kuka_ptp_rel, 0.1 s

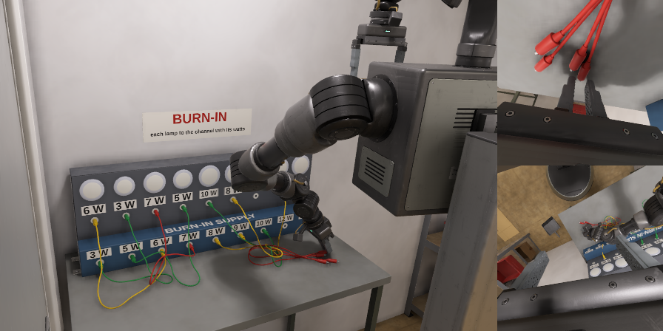R joints 153 -2 -98 103 -56 58 -150, 313 48 634, 0 0 -100, 0 100 0, 110. L joints 52 20 -92 77 -38 -14 51, 486 30 23, 9 -49 -87, 98 18 0, 17. Torso joints 926. Base. Camera -603 600 712, 92 -23 -32, -23 -97 5

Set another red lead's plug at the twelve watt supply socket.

L: PTP_REL {A1 -0.46, A2 0.57, A3 0.52, A4 0.32, A5 0.54, A6 -0.80, A7 0.95}
